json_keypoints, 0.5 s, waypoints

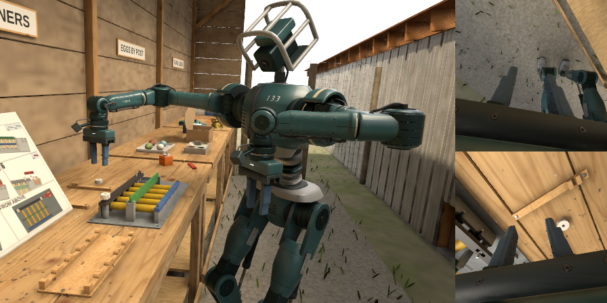R 530 -399 111, 0 1 -100, 43 -90 -1, 42. L 393 280 132, 0 0 -100, -13 -99 0, 40. Base. Camera 958 808 421, -64 -74 -20, -76 65 6
{"right": {"points": [530.3, -399.2, 231.1, 516.7, -370.7, 111.3, 543.4, -426.3, 110.9]}, "left": {"points": [393.7, 279.9, 251.6, 389.5, 250.3, 131.6, 397.3, 310.1, 131.7]}, "base": [0.0, 0.0, 0.000]}

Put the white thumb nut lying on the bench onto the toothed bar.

{"right": {"points": [505.7, -480.1, 185.3, 497.5, -450.7, 65.2, 513.3, -510.3, 65.3]}, "left": {"points": [393.8, 279.9, 251.9, 389.6, 250.4, 131.8, 397.4, 310.2, 132.0]}, "base": [0.1, 0.0, 0.000]}
